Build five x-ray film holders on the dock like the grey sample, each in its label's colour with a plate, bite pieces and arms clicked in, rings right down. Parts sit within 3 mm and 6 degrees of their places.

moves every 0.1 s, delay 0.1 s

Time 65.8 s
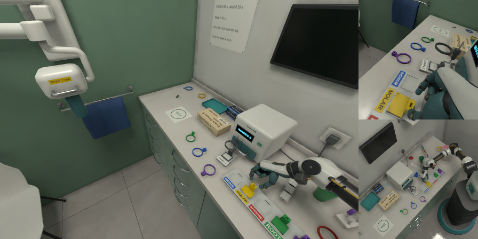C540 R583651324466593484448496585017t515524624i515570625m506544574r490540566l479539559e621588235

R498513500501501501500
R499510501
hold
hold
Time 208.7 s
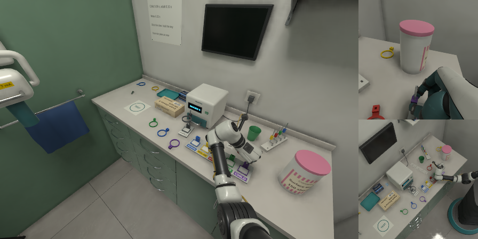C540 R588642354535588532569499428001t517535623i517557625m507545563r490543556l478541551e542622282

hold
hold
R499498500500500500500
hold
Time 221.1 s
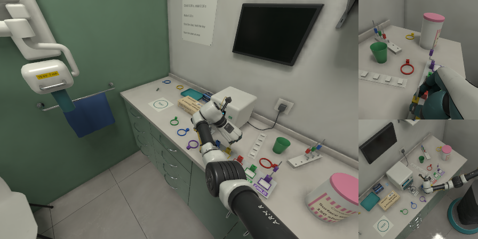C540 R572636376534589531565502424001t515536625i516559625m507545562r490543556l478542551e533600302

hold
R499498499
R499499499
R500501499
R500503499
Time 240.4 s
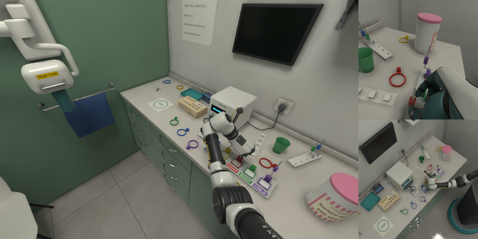C540 R582640361536589530565500424009t515529624i516565625m507543572r490540564l478540558e538615290

R507486481500477494500
R517490480498472493500l501500501
R525490481497471492500
R531487486496472493500
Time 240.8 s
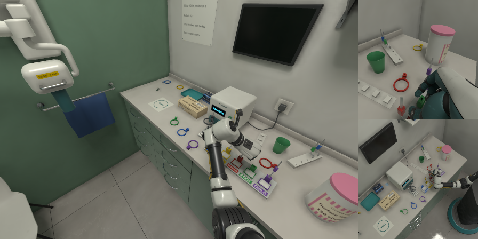C540 R584634355530587540585495447010t515529624i516565625m506544574r490540566l478540559e539625277

R536484494495473495500
R535483501495477498500
R529485505495484501500
R518489505496491502500
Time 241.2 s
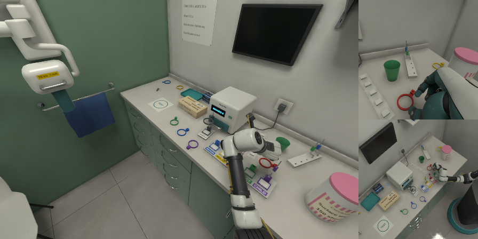C540 R599628353518588544598487486010t515529624i516565625m506544574r490540566l479540559e558630267

R507493503
hold
hold
hold
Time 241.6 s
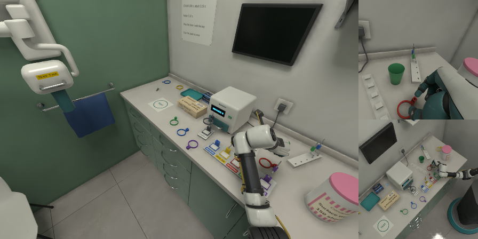C540 R603626354514590542599489491010t515529624i516565625m506544574r490540566l479540559e561629268

B501499499
B506494489
B514485472
B522477456
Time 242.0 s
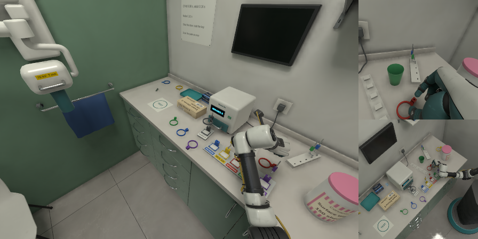C539 R603626354515589542599488491010t515529624i516565625m506544574r490540566l479540559e565629269

B526473449
B525473451
B519480463
B509491482
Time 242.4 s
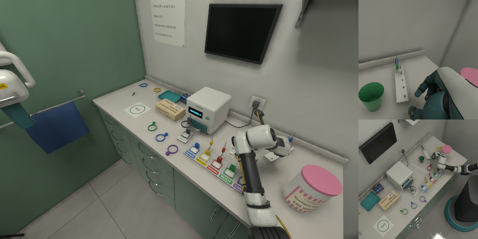C540 R603627353514590542599489491010t515529624i516565625m506544574r490540566l479540559e562629266

hold
hold
hold
hold
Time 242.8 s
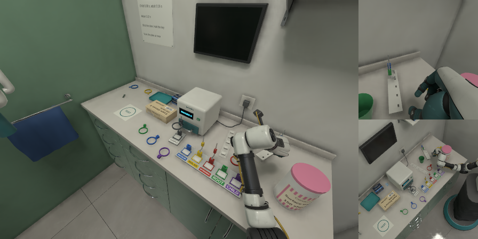C540 R601626353514589542599488491010t515529624i516565625m506544574r490540566l479540559e560629267

hold
hold
hold
hold
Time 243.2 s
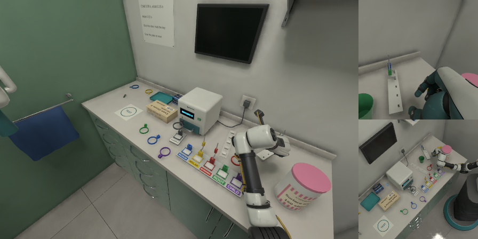C540 R603627354514590542599489491010t515529624i516565625m506544574r490540566l479540559e561629267

hold
hold
R506500504499498500500
R514502509498495500500
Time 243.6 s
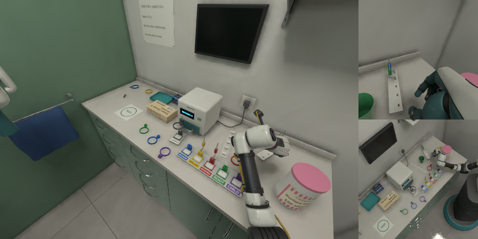C540 R603626354514590542599488491010t515529624i516565625m506544574r490540566l479540559e561629268

R522504514496492501500
R528504519495490501500
R534504523494487501500
R537504525494485502500
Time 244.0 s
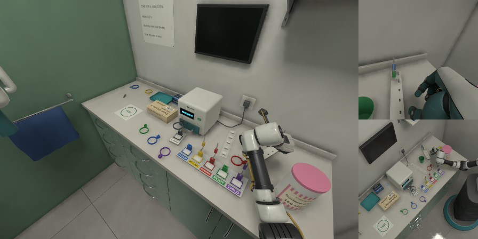C540 R613629361508592538599490504010t515529624i516565625m506544574r490540566l479540559e574623271

R539505525494485502500
R541506524495485502500
R540507523496484503500
R537507523497484503500
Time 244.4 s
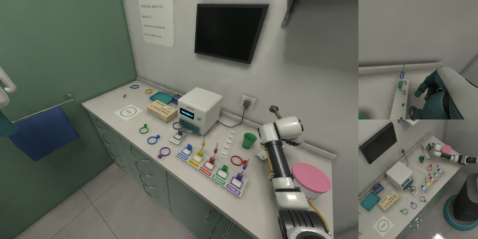C540 R627632370499595531597494524010t515529624i516565625m506544574r490540566l479540559e582616275

R528505521498487503500
R517503518499489502500
R507503514500492501500
R502505510500495500500
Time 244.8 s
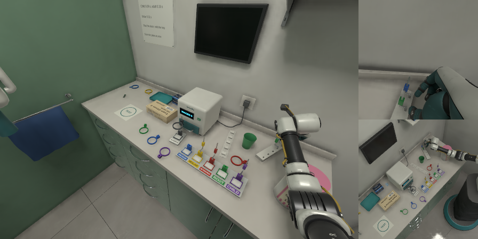C540 R639636379488596525590500544010t515529624i516565625m506544574r490540566l479540559e587604285

R499504505
hold
hold
hold
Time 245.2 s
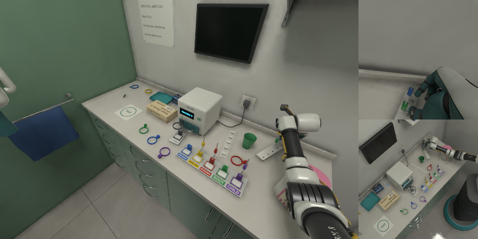C540 R640637381487596525589500546010t515529624i516565625m506544574r490540566l479540559e586603286

R498508501501498500500
R496517504501496499500
R495522505
R496519505500498500500
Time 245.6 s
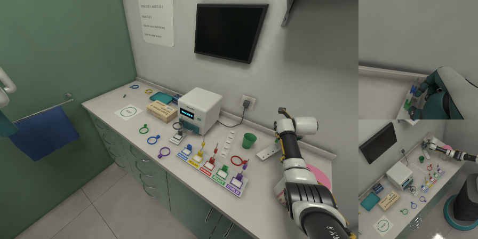C540 R639644383487596525587499549010t515529624i516565625m506544574r490540566l479540559e584603288

R497515503500499500500
R497508501
R497503500
hold
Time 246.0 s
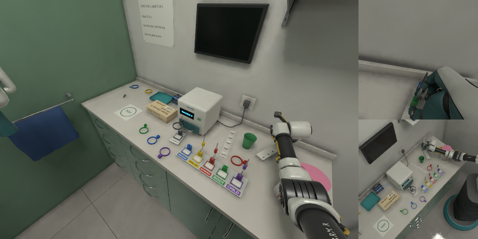C540 R638649384486596525586499550010t515529624i516565625m506544574r490540566l479540559e583603289

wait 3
Rt500504500i500497500
hold
Rt500504500i500497500
Rt500504500i500497500
